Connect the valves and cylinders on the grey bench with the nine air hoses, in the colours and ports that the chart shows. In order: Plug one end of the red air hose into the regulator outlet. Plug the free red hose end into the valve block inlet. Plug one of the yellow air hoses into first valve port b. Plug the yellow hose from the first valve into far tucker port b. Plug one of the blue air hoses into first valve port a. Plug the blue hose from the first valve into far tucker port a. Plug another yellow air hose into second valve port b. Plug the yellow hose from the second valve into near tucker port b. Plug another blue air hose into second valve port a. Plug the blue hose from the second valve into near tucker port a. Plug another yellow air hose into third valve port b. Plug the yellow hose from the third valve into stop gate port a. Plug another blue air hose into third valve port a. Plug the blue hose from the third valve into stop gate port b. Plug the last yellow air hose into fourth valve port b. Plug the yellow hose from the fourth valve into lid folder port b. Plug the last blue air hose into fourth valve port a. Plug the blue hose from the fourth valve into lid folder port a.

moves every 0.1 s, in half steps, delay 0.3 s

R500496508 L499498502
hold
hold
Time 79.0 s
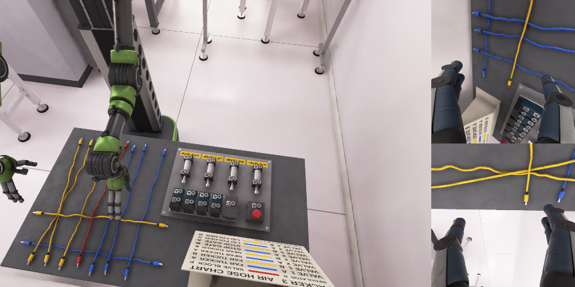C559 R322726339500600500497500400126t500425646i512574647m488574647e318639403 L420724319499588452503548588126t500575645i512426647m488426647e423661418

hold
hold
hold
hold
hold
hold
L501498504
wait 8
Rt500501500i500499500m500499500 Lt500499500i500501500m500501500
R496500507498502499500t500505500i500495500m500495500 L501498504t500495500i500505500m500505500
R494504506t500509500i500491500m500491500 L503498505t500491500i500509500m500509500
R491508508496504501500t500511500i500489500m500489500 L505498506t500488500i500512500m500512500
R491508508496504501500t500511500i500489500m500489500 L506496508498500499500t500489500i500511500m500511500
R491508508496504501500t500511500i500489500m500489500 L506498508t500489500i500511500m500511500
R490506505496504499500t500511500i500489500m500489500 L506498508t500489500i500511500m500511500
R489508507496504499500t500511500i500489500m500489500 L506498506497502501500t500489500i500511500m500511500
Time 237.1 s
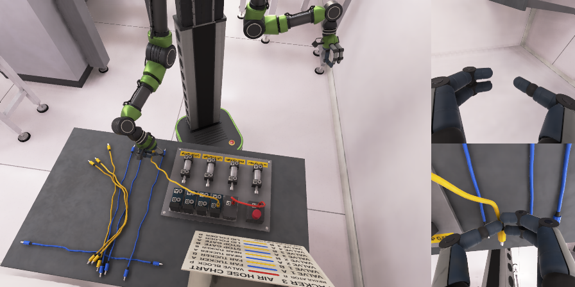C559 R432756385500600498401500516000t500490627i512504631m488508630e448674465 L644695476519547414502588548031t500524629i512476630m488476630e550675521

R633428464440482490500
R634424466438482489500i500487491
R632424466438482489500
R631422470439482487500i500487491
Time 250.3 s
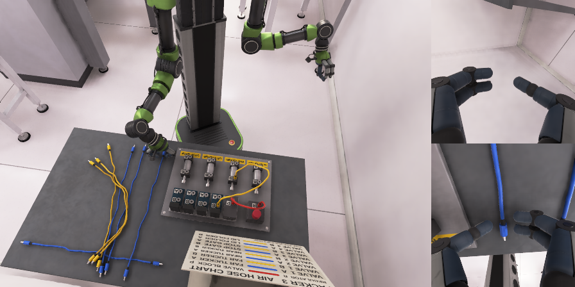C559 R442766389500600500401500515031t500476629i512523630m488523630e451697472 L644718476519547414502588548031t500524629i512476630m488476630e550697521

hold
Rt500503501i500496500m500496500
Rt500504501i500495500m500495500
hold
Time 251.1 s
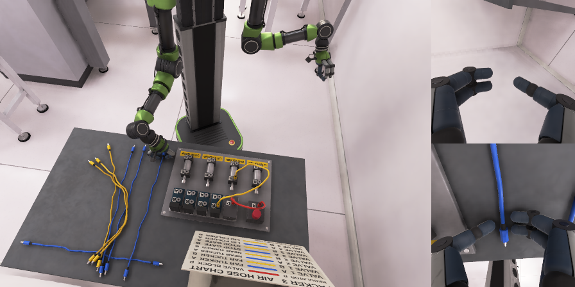C559 R443767388500600499401500515021t500480629i512518630m488518630e451697472 L644718476519547414502588548031t500524629i512476630m488476630e550697521

Rt500504501i500495500m500495500
Rt500504501i500495500m500495500
Rt500504501i500495500m500495500
Rt500504501i500495500m500495500
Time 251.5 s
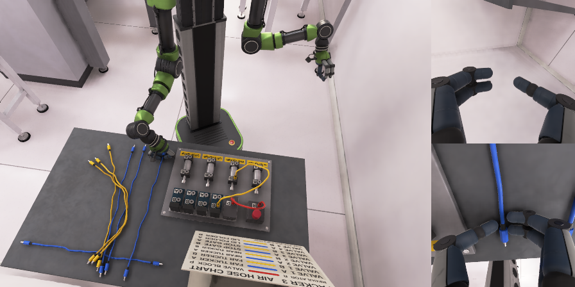C559 R443768388500600499401500515011t500485629i512513631m488513631e451697472 L644718476519547414502588548031t500524629i512476630m488476630e550697521

Rt500499501i500495500m500501500
R497502503i500495500m500501499
Rt500498500i500494499
Ri500494499
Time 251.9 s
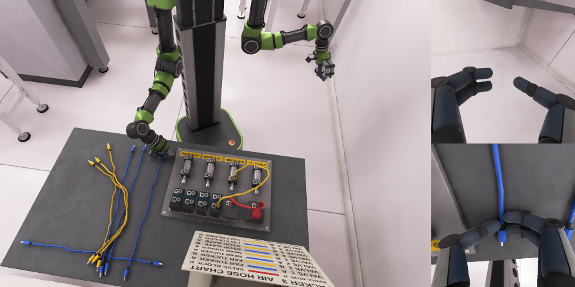C559 R443767388500600499401500515005t500488630i512508631m488510632e451697472 L644718476519547414502588548031t500524629i512476630m488476630e550697521

Ri500494499
Rt500506497i500496497m500495498
Rt500512493i500492494m500491495
R501500503t500517489i500489491m500487493
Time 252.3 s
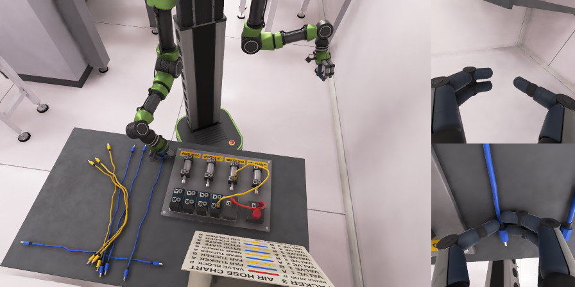C559 R442767389500600499401500515005t500486629i512504632m488512631e451697472 L644718476519547414502588548031t500524629i512476630m488476630e550697521

R499492502
R499482502
R499468502
R499456502
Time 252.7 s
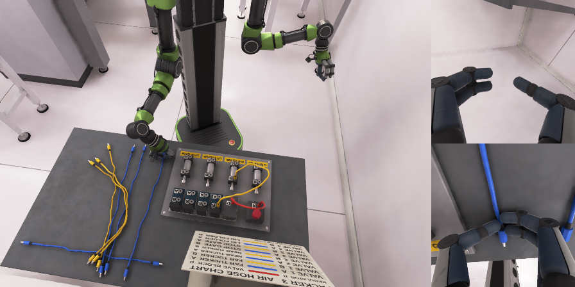C559 R442767389500600500401500515001t500488628i512504630m488508629e451697472 L644718476519547414502588548031t500524629i512476630m488476630e550697521

R499446502
R499446502
R499460502
R499478502
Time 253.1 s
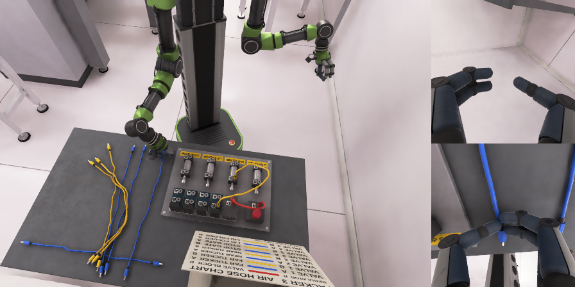C559 R442762389500600500401500515000t500489628i512504630m488508629e452697473 L644718476519547414502588548031t500524629i512476630m488476630e550697521

hold
hold
hold
hold
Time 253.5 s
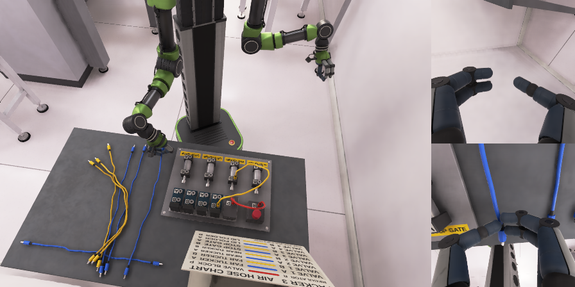C559 R442757389500600500401500515000t500489628i512504630m488508629e452697473 L644718476519547414502588548031t500524629i512476630m488476630e550697521

hold
hold
hold
hold
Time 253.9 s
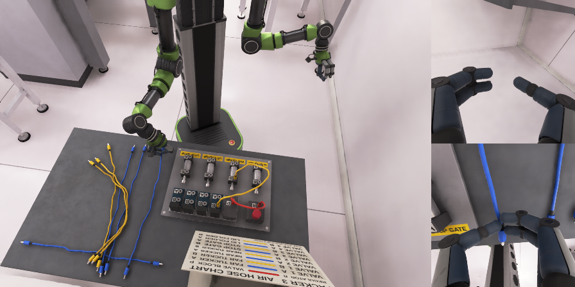C559 R442757389500600500401500515000t500489627i512504630m488508629e452697473 L644718476519547414502588548031t500524629i512476630m488476630e550697521

hold
hold
R517476505491492495500
R535452509478484491500
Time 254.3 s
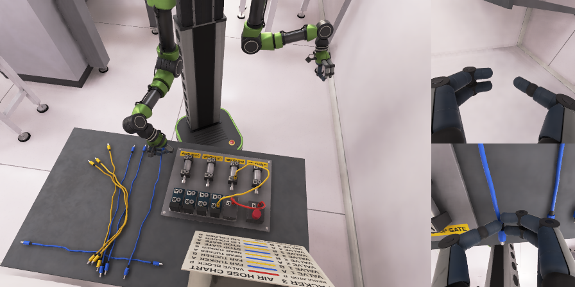C559 R442757389500600500401500515000t500489627i512505630m488508629e452697473 L644718476519547414502588548031t500524629i512476630m488476630e550697521

R562422511463474484500
R580402512453470481500
R592394506446466479500t500513492
R597396492442466478500
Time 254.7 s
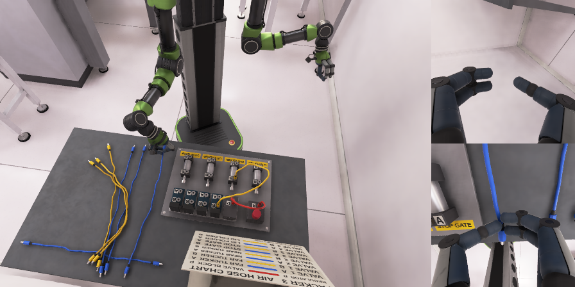C559 R447751389504599491400505508000t500490627i512505630m488508629e453697478 L644718476519547414502588548031t500524629i512476630m488476630e550697521

R599412464438468478500
R600428435435474480500
R599448411434480484500
R597460396433484485500
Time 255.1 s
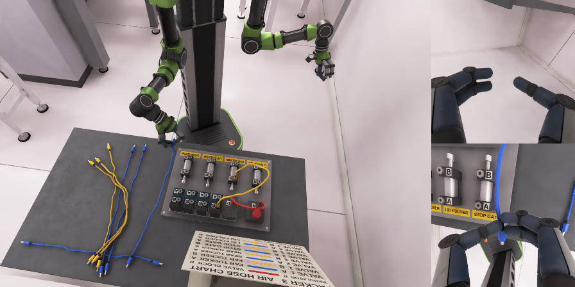C559 R462734387519591463402515487000t500490627i512505631m488508630e456697488 L644718476519547414502588548031t500524629i512476630m488476630e550697521

R597468390435488486500
R598472388435490488500
R598474388437492489500
R598478388436494490500i500487492
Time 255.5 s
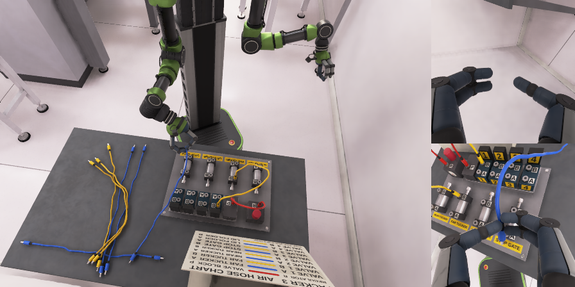C559 R479726371531571436406515471000t500490627i512505631m488508630e454697487 L644718476519547414502588548031t500524629i512476630m488476630e550697521

R600484387435494492500
R600494387437496495500
R592514394438498497500
R580534405443500501500
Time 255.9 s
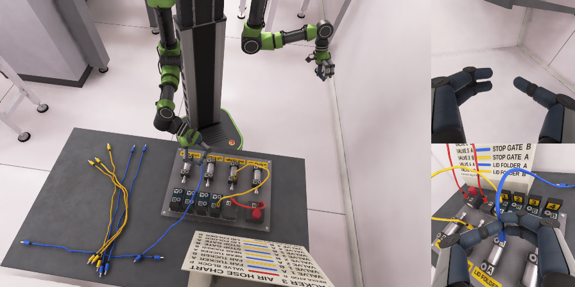C559 R495722353537543418408509463000t500490627i512505631m488508630e453697478 L644718476519547414502588548031t500524629i512476630m488476630e550697521

R556548429460502502500
R534552452474502502500m500489494
R518552470
R509548478
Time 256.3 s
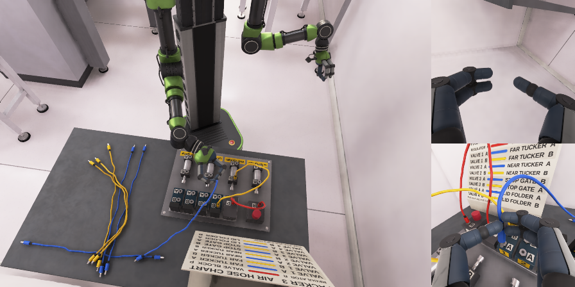C559 R509725336538515409408498461000t500491626i512506632m488508630e456696463 L644718476519547414502587548031t500524629i512476630m488476630e550697521

R504534487
R502518492
hold
hold
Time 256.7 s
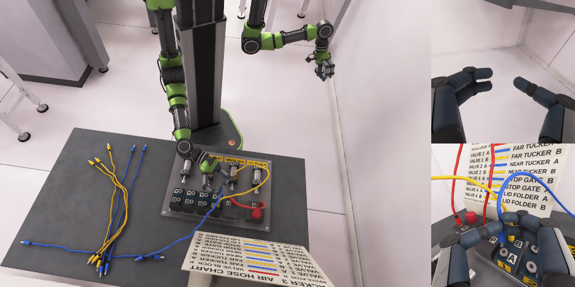C559 R511733332538510408408495462000t500491626i512506633m488508630e458695455 L644718476519547414502588548031t500524629i512476630m488476630e549697521

hold
R499508504499500504500
R499518504498500508500
R499522504497498510500
R497520501
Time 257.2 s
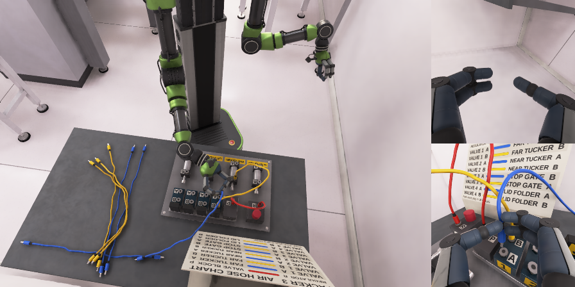C559 R512734331538511408408495462000t500491626i512506633m488508630e458694454 L644718476519547414502588548031t500524629i512476630m488476630e549697521

R498514499
R499512497500500500500
R501510498
R501508496
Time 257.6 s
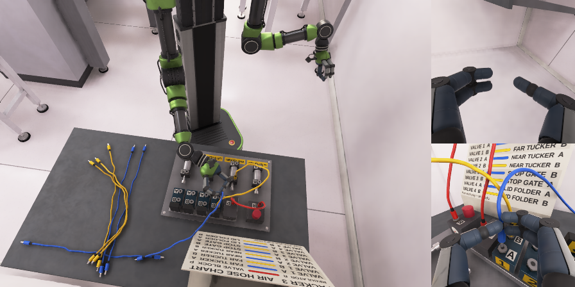C559 R512738332538511408408490461000t500491626i512506633m488508630e458694453 L644718476519547414502588548031t500524629i512476630m488476630e549697521

R501508496
R501508498
R499508504
R496506507i500486490
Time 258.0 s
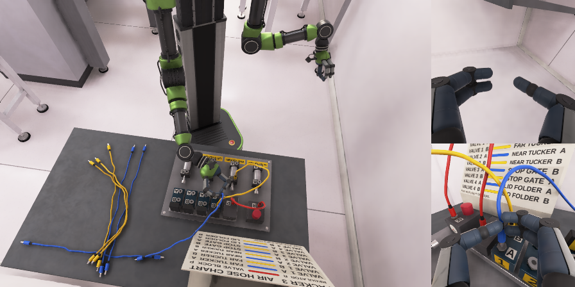C559 R512739331538511408408491461000t500491626i512506633m488508630e458693451 L644718476519547414502588548031t500524629i512476630m488476630e549697521

R495508511t500512492
R494508513
R495510511
R495512509
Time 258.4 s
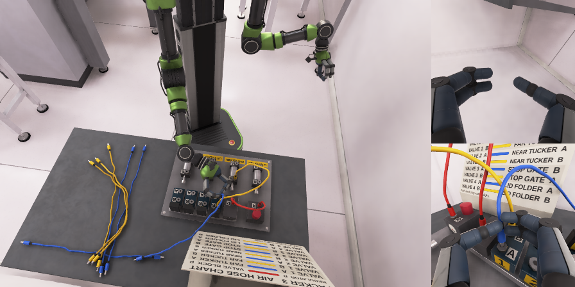C559 R512740331538511408408491461000t500491627i512505632m488508630e459693451 L644718476519547414502588548031t500524629i512476630m488476630e549697521

R496514507
R496518507
R496518505
R496522507
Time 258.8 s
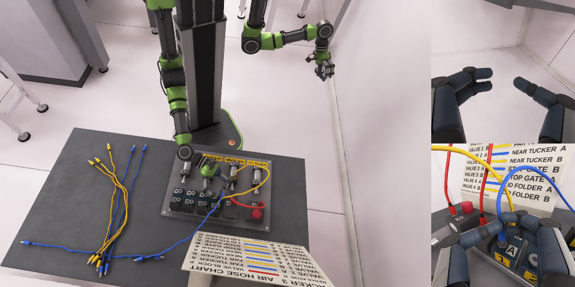C559 R512741332538510408408491461000t500491627i512505632m488508630e458694451 L644718476519547414502588548031t500524629i512476630m488476630e549697521

R496524507
R495526509
R496526507
R497524503
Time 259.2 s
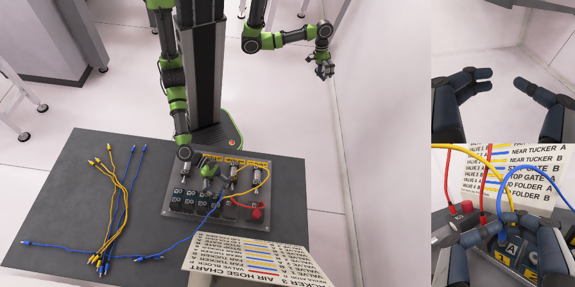C559 R511741332538510408408491461000t500491627i512505632m488508630e459693450 L644718476519547414502588548031t500524629i512476630m488476630e549697521

R498518499t500513492
R499516496
hold
hold
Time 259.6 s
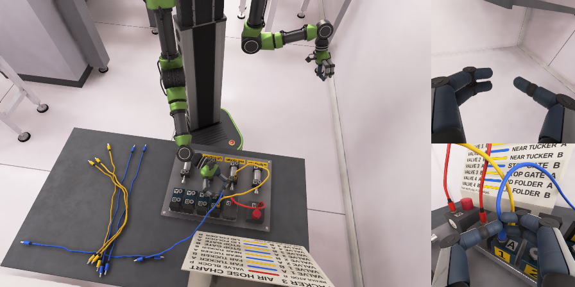C559 R511743332538510408408491461000t500491627i512505632m488508631e459693450 L644718476519547414502588548031t500524629i512476630m488476630e550697521

R498514499
R497512501
hold
hold
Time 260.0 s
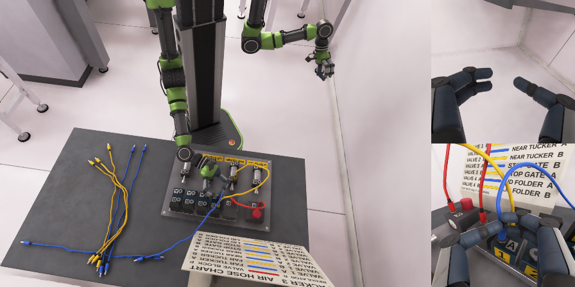C559 R511743332538510408408491461000t500491627i512505632m488508631e459693449 L644718477519547414502588548031t500524629i512476630m488476630e549697521

hold
R499502502
R499494502t500512492i500486490
R499492502500500500500t500507495i500493493m500495495
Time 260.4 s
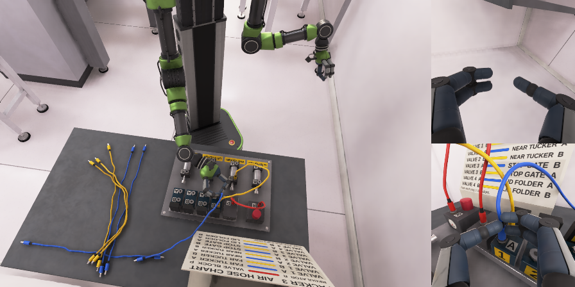C559 R511743332538510408408491461000t500491627i512505632m488508631e459693450 L644718476519547414502588548031t500524629i512476630m488476630e550697521

Rt500495500i500507497m500505498
Rt500487503i500515499m500511500
Rt500485504i500517500m500513501
Rt500487503m500511501
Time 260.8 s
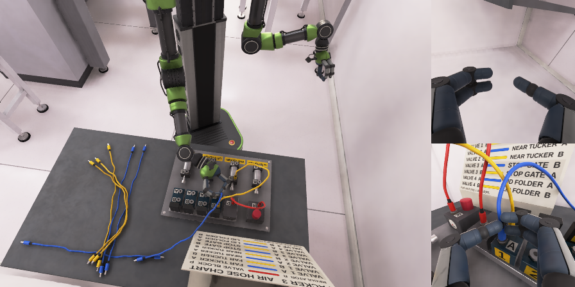C559 R511743332538511408408491461000t500491626i512507631m488509630e458694451 L644718476519547414502587548031t500524629i512476630m488476630e550697521

Rt500495501i500506500m500506501
Rt500499500
R497496503
R495480511
